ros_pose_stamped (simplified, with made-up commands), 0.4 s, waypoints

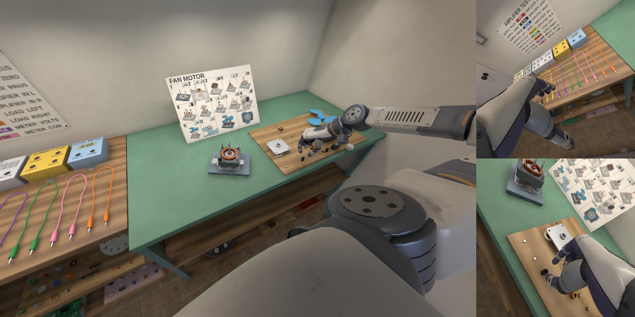R 336 -562 57, 0 1 -100, 94 34 0, 11, tips 15 28 124, 15 65 126, 6 43 74, -10 40 66, -22 39 59. L 381 400 304, 0 0 -100, -100 0 0, 96, tips 15 12 123, 21 -106 124, 4 -106 125, -13 -107 122, -28 -104 102. Base. Camera 115 -47 530, 55 -40 -73, -59 -81 0
right_pose: {position: {x: 0.3364, y: -0.5617, z: 0.0566}, orientation: {x: -0.575, y: -0.818, z: -0.002, w: 0.002}}
right_gripper: {position: 0.0112}
right_thumb: {thumb_x: 0.0151, thumb_y: 0.0281, thumb_z: 0.1241}
right_index: {index_x: 0.0154, index_y: 0.0651, index_z: 0.1256}
right_middle: {middle_x: 0.0063, middle_y: 0.0434, middle_z: 0.0743}
right_ring: {ring_x: -0.0101, ring_y: 0.0403, ring_z: 0.0657}
right_little: {little_x: -0.0217, little_y: 0.0394, little_z: 0.0592}
left_pose: {position: {x: 0.3806, y: 0.4001, z: 0.3040}, orientation: {x: 0.707, y: -0.707, z: 0.000, w: 0.000}}
left_gripper: {position: 0.0960}
left_thumb: {thumb_x: 0.0151, thumb_y: 0.0120, thumb_z: 0.1231}
left_index: {index_x: 0.0211, index_y: -0.1057, index_z: 0.1242}
left_middle: {middle_x: 0.0040, middle_y: -0.1062, middle_z: 0.1253}
left_ring: {ring_x: -0.0125, ring_y: -0.1069, ring_z: 0.1215}
left_little: {little_x: -0.0281, little_y: -0.1044, little_z: 0.1022}
base: {forward: 0.0000, left: 0.0000, turn_left: 0.000}

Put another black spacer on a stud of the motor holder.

right_pose: {position: {x: 0.3357, y: -0.5609, z: 0.0250}, orientation: {x: -0.575, y: -0.818, z: -0.001, w: 0.002}}
right_thumb: {thumb_x: 0.0152, thumb_y: 0.0280, thumb_z: 0.1241}
right_index: {index_x: 0.0152, index_y: 0.0652, index_z: 0.1248}
right_middle: {middle_x: 0.0064, middle_y: 0.0441, middle_z: 0.0744}
right_ring: {ring_x: -0.0102, ring_y: 0.0400, ring_z: 0.0660}
right_little: {little_x: -0.0210, little_y: 0.0389, little_z: 0.0593}
left_pose: {position: {x: 0.3804, y: 0.4002, z: 0.3040}, orientation: {x: 0.707, y: -0.707, z: 0.000, w: 0.000}}
base: {forward: 0.0000, left: -0.0001, turn_left: 0.000}
